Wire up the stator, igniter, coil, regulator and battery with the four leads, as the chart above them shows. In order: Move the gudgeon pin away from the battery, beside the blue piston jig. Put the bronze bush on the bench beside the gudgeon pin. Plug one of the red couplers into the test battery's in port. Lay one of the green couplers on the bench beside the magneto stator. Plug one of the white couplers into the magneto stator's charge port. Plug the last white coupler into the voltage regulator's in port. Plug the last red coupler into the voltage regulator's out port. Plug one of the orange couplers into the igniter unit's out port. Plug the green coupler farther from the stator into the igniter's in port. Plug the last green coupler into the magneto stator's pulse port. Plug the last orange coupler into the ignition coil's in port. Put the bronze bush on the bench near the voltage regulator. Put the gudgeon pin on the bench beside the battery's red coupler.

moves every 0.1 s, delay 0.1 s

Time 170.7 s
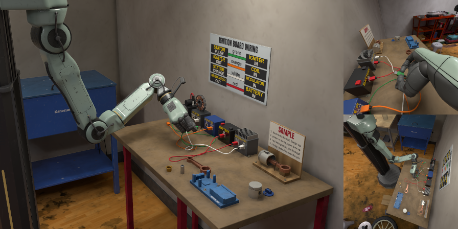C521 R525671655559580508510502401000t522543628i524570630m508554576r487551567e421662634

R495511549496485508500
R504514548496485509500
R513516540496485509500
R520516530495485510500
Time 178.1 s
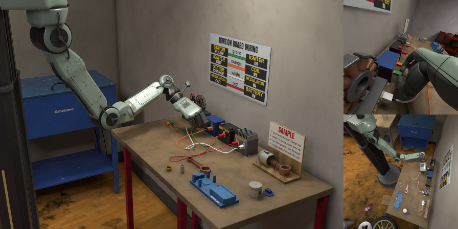C521 R535683683542590508544488411005t523540628i525573629m508554576r487551567e431655647

R497501497499500500500t499502500i499500501m500498514r500497513
Rt500505500i500497501
R500500500t500505500
R501500501t500504500i500496500
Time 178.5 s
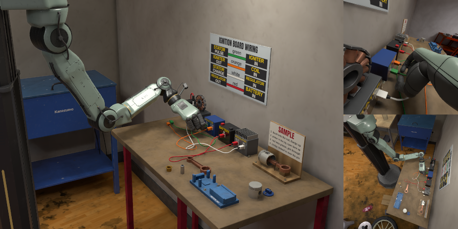C521 R534684682542590507544486411000t522542628i524572630m508552588r487548579e430656646

Rt500503500i501495500
R502500501
R502500501t500503500i501495500
R504500503t500503500i500495500
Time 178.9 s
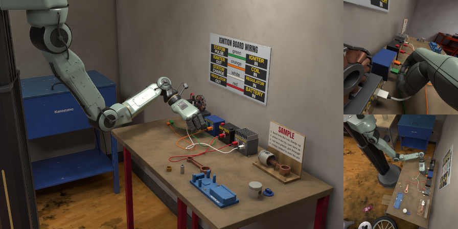C521 R534684682542590507544486411000t522545629i525567631m508552590r487548580e431655647

R506499505t501505497i501494497m500500498r500500498
R507499506t502512494i502488493m500500496r500500496
R508500506t504519489i504482488
R509500507t504521487i504479486m500500496r500500496
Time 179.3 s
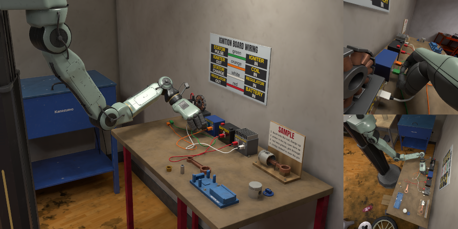C521 R536683683543590507543486411000t521548628i525566631m508552587r487548577e432654648

R508499508t504520488m500500496r500500497
Rm500500496r500500497
Ri504479487m500500496r500501497
Rm500500496r500501497
